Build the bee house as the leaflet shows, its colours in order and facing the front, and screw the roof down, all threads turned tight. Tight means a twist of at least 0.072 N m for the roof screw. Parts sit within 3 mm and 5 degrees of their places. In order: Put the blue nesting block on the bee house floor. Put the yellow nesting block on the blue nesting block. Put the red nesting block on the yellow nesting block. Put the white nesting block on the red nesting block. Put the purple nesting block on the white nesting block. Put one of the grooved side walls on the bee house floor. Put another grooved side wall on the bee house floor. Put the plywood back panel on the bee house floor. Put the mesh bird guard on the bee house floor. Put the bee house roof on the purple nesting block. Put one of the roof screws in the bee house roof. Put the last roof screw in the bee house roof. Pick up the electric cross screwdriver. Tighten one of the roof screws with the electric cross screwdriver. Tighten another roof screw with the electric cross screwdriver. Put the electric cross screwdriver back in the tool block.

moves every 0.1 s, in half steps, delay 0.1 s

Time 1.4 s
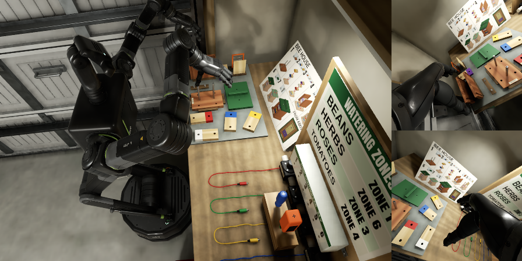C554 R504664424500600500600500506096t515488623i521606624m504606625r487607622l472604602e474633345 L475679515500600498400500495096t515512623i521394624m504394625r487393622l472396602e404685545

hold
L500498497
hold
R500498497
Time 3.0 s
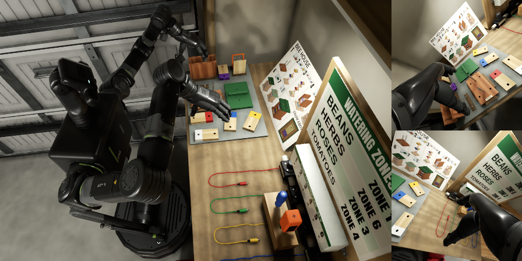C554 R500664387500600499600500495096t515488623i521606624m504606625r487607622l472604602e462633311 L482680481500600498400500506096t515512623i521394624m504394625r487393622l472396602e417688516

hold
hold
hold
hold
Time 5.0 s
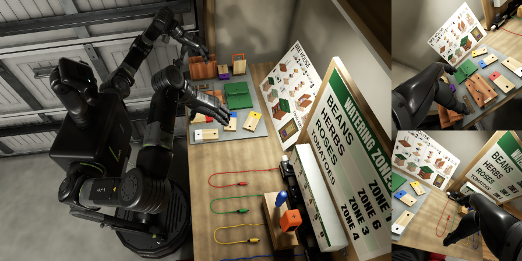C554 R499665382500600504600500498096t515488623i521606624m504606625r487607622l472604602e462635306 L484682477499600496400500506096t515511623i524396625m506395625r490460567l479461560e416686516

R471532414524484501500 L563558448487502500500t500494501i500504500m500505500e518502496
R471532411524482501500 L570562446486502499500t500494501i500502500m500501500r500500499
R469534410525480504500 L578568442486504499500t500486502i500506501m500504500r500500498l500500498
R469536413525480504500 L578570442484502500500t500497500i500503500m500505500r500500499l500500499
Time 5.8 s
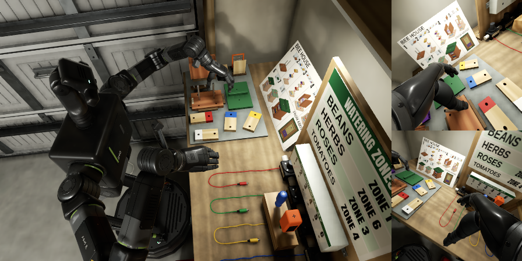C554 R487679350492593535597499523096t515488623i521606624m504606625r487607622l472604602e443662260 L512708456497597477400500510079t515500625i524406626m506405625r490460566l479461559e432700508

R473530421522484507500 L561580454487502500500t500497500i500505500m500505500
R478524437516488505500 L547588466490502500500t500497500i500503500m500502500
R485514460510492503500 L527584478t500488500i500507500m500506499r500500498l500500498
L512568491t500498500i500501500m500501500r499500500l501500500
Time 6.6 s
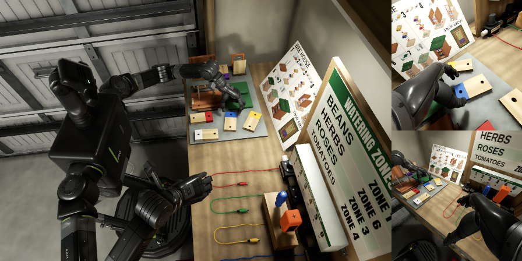C554 R481685334483586547594500534096t515488623i521606624m504606625r487607622l472604602e420675247 L524732446496595470401500511061t515490625i524414625m506414625r490460565l478461559e438715499

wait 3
R497498500
L497496500
hold
hold
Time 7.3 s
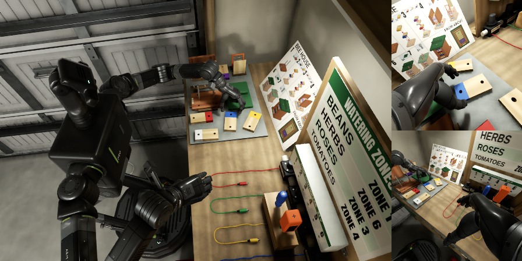C554 R481685334483587547594500534096t515488623i521606624m504606625r487607622l472604602e420675247 L524732446496595470401500511068t515494625i524412625m506412625r490460566l478461559e438715499

L500498500
hold
L500500500
L498510499498500499500
L497522500
L497532500
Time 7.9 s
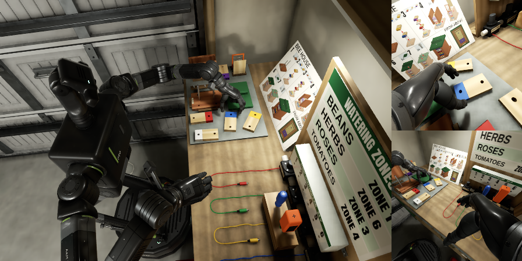C554 R481685334483587547594500534096t515488623i521606624m504606625r487607622l472604602e420675247 L524733446497595469401500511068t515494625i524412625m506412625r490460566l478461559e437715499

L499534502
L500530500
L500526500
hold
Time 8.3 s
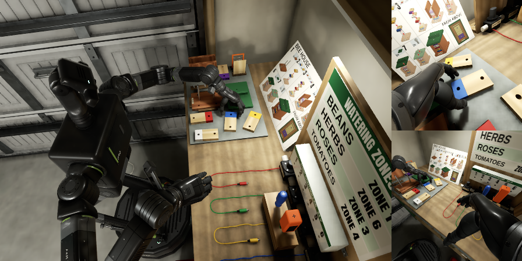C554 R481685334483587547594500534096t515488623i521606624m504606625r487607622l472604602e420675247 L524740447497595469401500511068t515494625i524412625m506412625r490460566l478461559e435717499

L498506499
hold
Lt500494500i500505500m500506500
Lt500489500i500511500m500511500
Lt500488500i500512500m500512500
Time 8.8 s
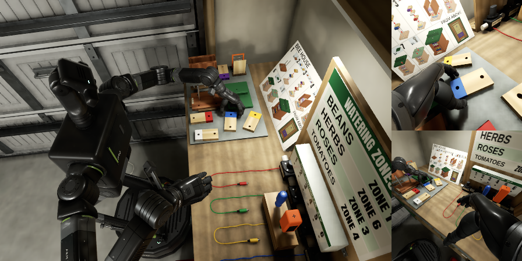C554 R481685334483587547594500534096t515488623i521606624m504606625r487607622l472604602e420675247 L524741446497595469401500511066t515494625i524412625m506412625r490460566l478461559e435718499

Lt500489500i500512500m500512500
Lt500496500i500502500m500502500
Lt501482497i499506499m500506498r500500498l501500498
Lt502469493i499511498m499511496r500500497
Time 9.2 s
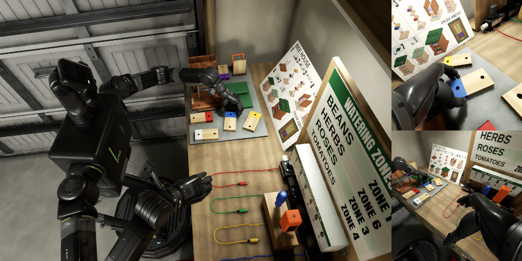C554 R481685334483587547594500534096t515488623i521606624m504606625r487607622l472604602e420675247 L524741446497595469401500511052t515489625i524422626m507422626r490460566l478461559e435718499

Lt503466491i498515497m499515495l501499497
Lt503466492i498519497m499519495r500500497
Lr500500497l501500498
Ll500500498
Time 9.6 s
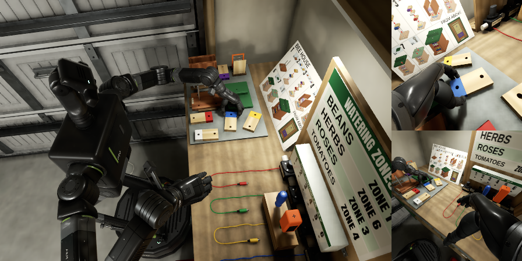C554 R481685334483587547594500534096t515488623i521606624m504606625r487607622l472604602e420675247 L524741446497595469401500511050t515485624i523420625m506420625r490460563l479460557e435718499

Lt502466491m500517495r500500497l500500498
hold
L500494500i499518497r500500497l500499498
L500476500
L497454500500496500500
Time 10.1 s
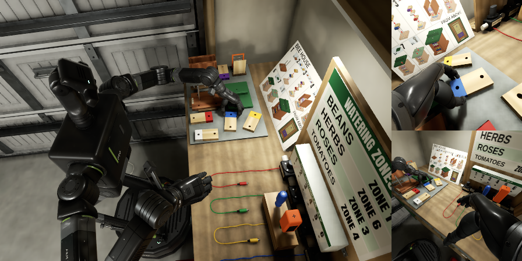C554 R481685334483587547594500534096t515488623i521606624m504606625r487607622l472604602e420675247 L524741446497595469401500511050t515486625i523421626m506421625r490460559l479460554e435718499

L493428502500484500500r499499498l500499498
L487418507500468500500
L481428511500452500500
L476448514500440500500r500498499
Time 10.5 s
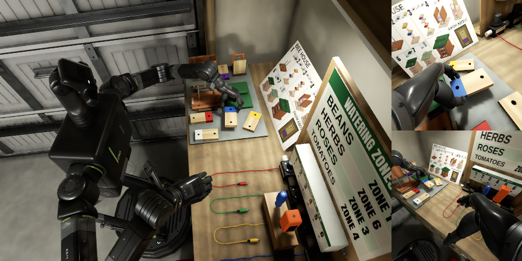C554 R481685334483587547594500534096t515488623i521606624m504606625r487607622l472604602e420675247 L523729447500595469400500501050t515486625i524421626m506421625r490459557l478459552e437714500

L475460513500434500500
L475462513500434500500
L475464513499434502500
L475464513499432502500e542494479
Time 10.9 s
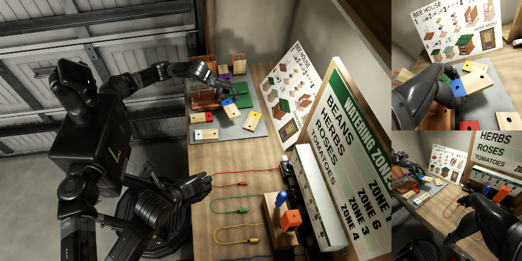C554 R481685334483587547594500534096t515488623i521606624m504606625r487607622l472604602e420675247 L519720450513595472408501460050t515486625i524421626m506421625r490457556l478458551e438712500

Re498496499 L476464512499432502500e546474483
L477466510502436501500e546450493
L481468508502444501500e537414511
L483474509502452501500e524384524
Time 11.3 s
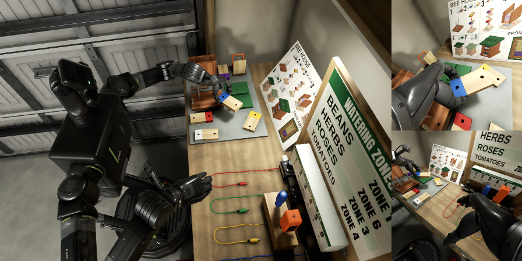C554 R481685334483587547594500534096t515488623i521606624m504606625r487607622l472604602e420674247 L515714452524595480436500424050t515486625i524421626m506421625r490457556l478458551e446708498

L484476510499456502500e514368524
L484476510499458502500e511368511
L484478508499458502500e512380501
Re501504498 L484476508500458500500e510388490
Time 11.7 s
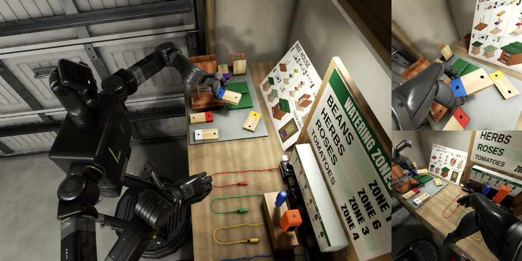C554 R481685334483587547594500534096t515488623i521606624m504606625r487607622l472604602e420674247 L512709454529595488462500407050t515486625i524421626m506421625r490457556l478458551e450684501

Re503504500 L476474514500452500500e504386485
L464466523500446500500e492376481
L441474540499450502500e468404498
L420482554500468500500e439446526
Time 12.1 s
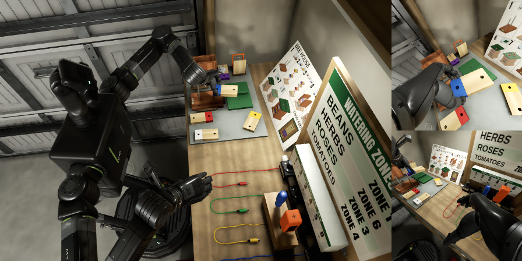C554 R481685334483587547594500534096t515488623i521606624m504606625r487607622l472604602e420675247 L508705457531595498494500400050t515486625i524421626m506421625r490457556l478458551e450662499

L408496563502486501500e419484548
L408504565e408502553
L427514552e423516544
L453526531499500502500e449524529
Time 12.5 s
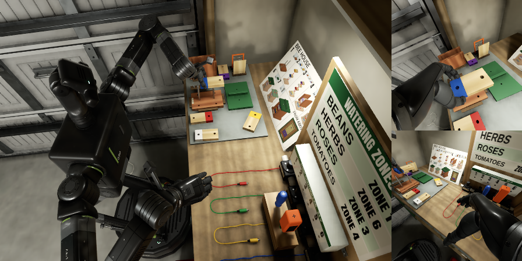C554 R481685334483586547594500534096t515488623i521606624m504606625r487607622l472604602e420674247 L491703469531595503509501400050t515486625i524421626m506421625r490457556l478458551e436655506

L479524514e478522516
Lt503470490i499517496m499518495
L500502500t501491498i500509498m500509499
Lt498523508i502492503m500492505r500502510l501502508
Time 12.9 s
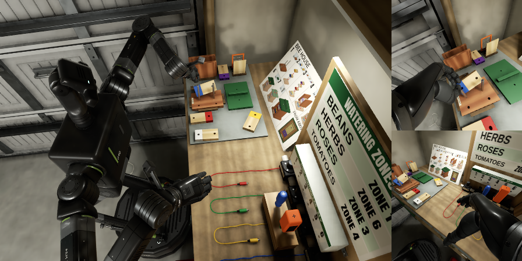C554 R481685334483587547594500534096t515488623i521606624m504606625r487607622l472604602e420674247 L485707473531595503509500400000t517453616i522439622m506438620r490457556l478458551e429659511

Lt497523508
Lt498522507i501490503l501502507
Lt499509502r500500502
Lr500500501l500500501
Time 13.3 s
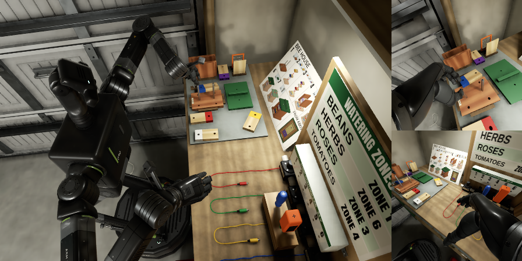C554 R481685334483587547594500534096t515488623i521606624m504606625r487607622l472604602e420674247 L485707473531595503509500400026t515472623i524432625m506431625r490459565l479461559e429659510

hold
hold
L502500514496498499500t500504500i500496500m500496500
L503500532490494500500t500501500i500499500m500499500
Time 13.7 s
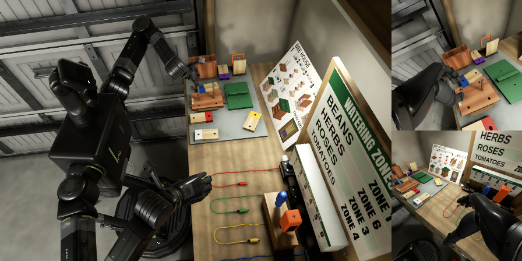C554 R481685334483587547594500534096t515488623i521606624m504606625r487607622l472604602e420674247 L485707473531595503509500400030t515476624i524431626m506430625r490459566l479461560e429659510

L506502561482488501500t500506500i500494500m500494500
L507504579476484502500t500501500i500499500m500499500
L506526586476484502500t500506500i500494500m500494500
L506552576478486498500t500510500i500490500m500491500
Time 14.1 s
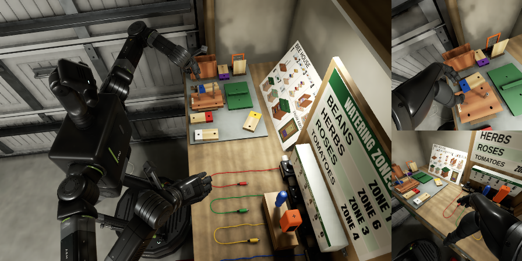C554 R481685334483587547594500534096t515488623i521606624m504606625r487607622l472604602e420674247 L486708485530595493517487402038t515480624i524427626m506426625r490459566l479461560e420667515

L503578551486490499500t500514500i500487500m500487500
L503588522
L500578503500498500500t500506500
L500558497
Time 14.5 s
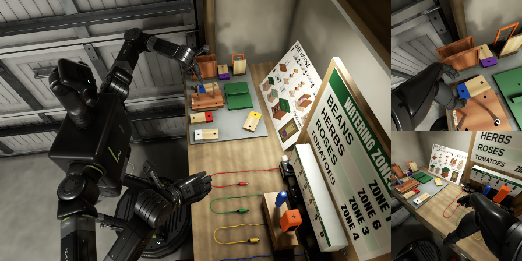C554 R481685335483587547594500534096t515488623i521606624m504606625r487607622l472604602e420674247 L487723494531594486522478405064t515493624i524414626m506414625r490459566l479461560e411677517

L500532497
hold
hold
hold
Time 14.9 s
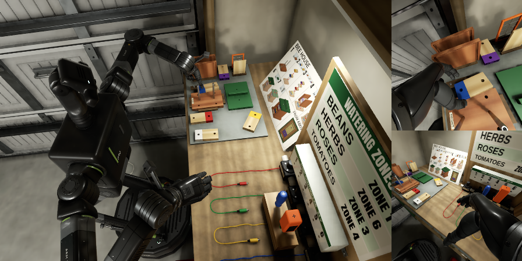C554 R481685334483587547594500534096t515488623i521606624m504606625r487607622l472604602e420674247 L487729494531594487523479405066t515494624i524414626m506413625r490459566l479461560e411678517

hold
hold
L501498498
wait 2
L501512496
L502524494
L501532493
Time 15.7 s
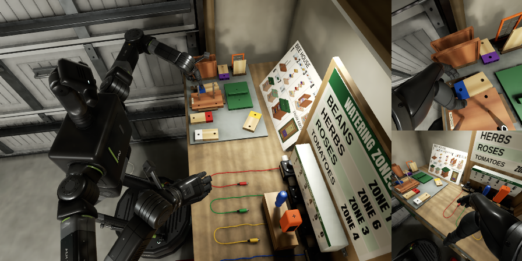C554 R481685334483587547594500534096t515488623i521606624m504606625r487607622l472604602e420674247 L487731493532594486523479405066t515494624i524414626m506413625r490459566l479461560e412677517

L501530493
L501526493
L501522493
L499514494
